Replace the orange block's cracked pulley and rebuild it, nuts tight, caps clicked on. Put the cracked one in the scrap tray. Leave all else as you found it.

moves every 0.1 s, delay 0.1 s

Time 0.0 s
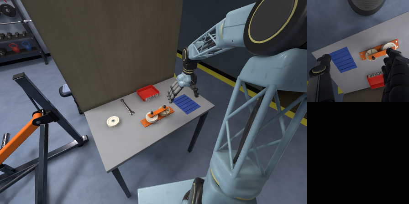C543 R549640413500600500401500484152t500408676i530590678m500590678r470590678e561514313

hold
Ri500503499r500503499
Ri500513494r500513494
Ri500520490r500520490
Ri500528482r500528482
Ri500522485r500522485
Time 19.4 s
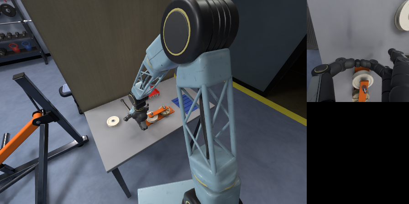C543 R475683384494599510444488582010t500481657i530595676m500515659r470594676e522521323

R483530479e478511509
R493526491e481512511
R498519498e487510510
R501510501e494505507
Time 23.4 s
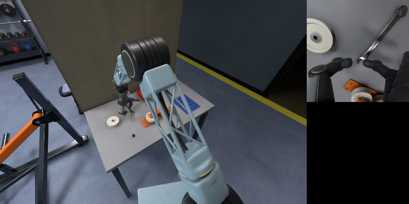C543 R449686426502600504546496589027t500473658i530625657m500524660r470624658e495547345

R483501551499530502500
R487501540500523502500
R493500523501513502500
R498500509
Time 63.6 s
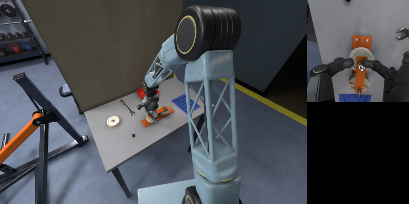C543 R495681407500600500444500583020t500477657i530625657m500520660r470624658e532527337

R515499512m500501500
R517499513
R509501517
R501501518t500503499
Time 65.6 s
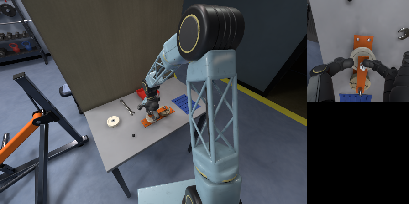C543 R496681405500600500443500582021t500477657i530625657m500521660r470624658e534526336

R503501518m500501500
R515500512m500503501
R517499513
R509501517t500502500
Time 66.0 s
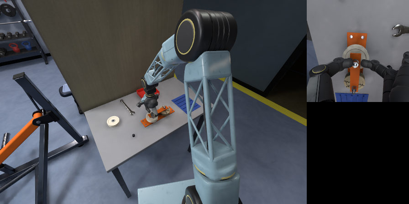C543 R496681411500600500444500583020t500475658i530625657m500518659r470624658e534529340

R501501518t500503500
R503500504
R513500483t500504499
R512499474
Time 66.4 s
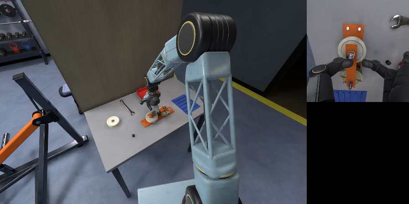C543 R499681416500600499443501582021t500476658i530625657m500520660r470624658e535531342

R499499482t500501500
R486501492t500499500
R483501490t500499500
R490500485
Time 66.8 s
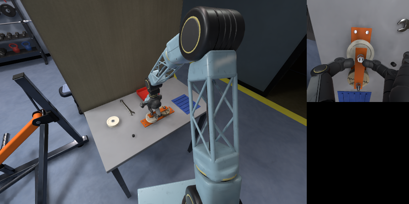C543 R500681409500600500444500583021t500478658i530625657m500522661r470624658e535527338

R497500483
R495501494m500495498
R487500512
R490500522m500495498
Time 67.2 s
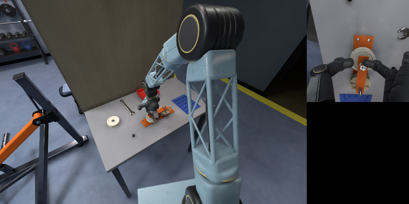C543 R496681405500600500444500583022t500477658i530625657m500523661r470624658e534526336

R503501518m500499500
R514500512m500501500
R516499513
R510501517
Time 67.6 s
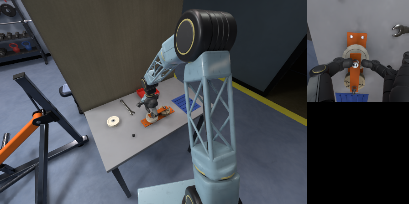C543 R496681411500600500444500583021t500475659i530625657m500519660r470624658e533529340

R501501519t500504499
R503500505
R513500483t500505498
R512499473
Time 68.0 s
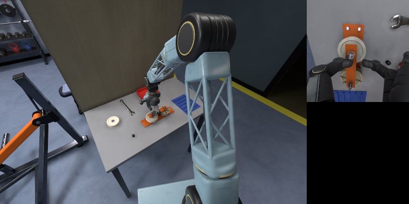C543 R499681416500600499443500582021t500476658i530625657m500520660r470624658e535531342

R499499482t500501499
R486500492t500499500
R484501490m500499500
R490500485
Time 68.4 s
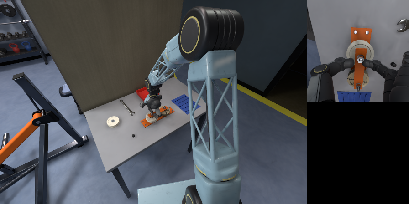C543 R499681409500600500444500583021t500479657i530625657m500523660r470624658e535528338

R497500483m500496499
R495500494
R487500513m500494498
R490501522
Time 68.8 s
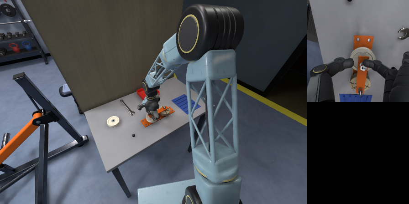C543 R496681404500600500444500583021t500478657i530625657m500522661r470624658e533526336

R504501517m500499500
R515499511m500501501
R516499514t500501500
R508501518
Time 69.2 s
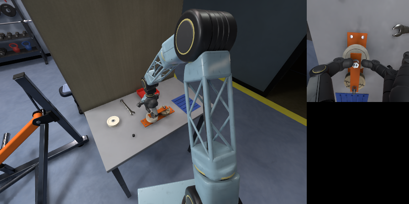C543 R496681411500600500444500583020t500476658i530625657m500519660r470624658e533529340

R501500518m500501500
R502500507t500504499
R510500492
R508499482t500503499
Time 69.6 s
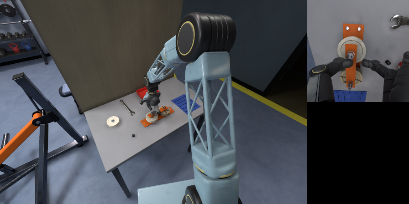C543 R499681416500600500443500582021t500476658i530625657m500520660r470624658e535531342

R495498482t500501500
R487500488t500499500
R491501494
hold
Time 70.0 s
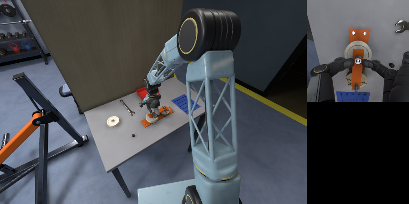C543 R498681410500600500444500583019t500478658i530625657m500520660r470624658e535528339

hold
hold
hold
hold
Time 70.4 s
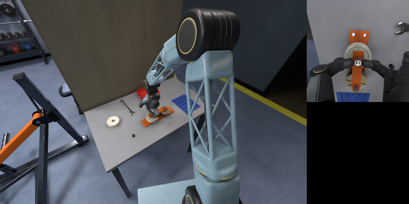C543 R498681410500600500444500583020t500477658i530625657m500520660r470624658e534528339

R509500507
R516500511
R516500503
R508500491
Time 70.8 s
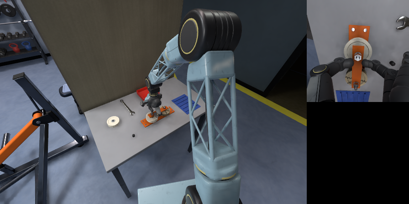C543 R501681413500600500444500583020t500477658i530625657m500520660r470624658e535529340

R495499489
R487499494
R484500493
R487500488
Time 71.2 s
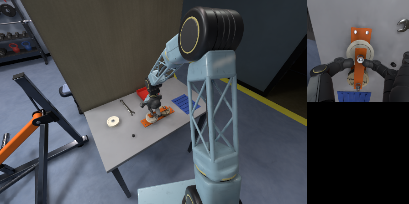C543 R499681409500600500444500583021t500477658i530625657m500522661r470624658e535528338

R494500484
R499501486m500497499
R493500502m500496498
R486500518
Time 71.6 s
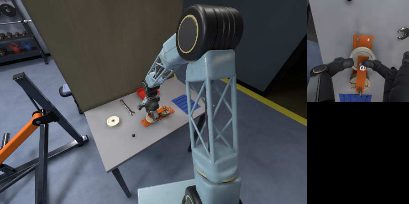C543 R497681404500600500443500582022t500477658i530625657m500523661r470624658e533526336

R494501521
R509501514m500500501
R517499511m500501501
R514499515
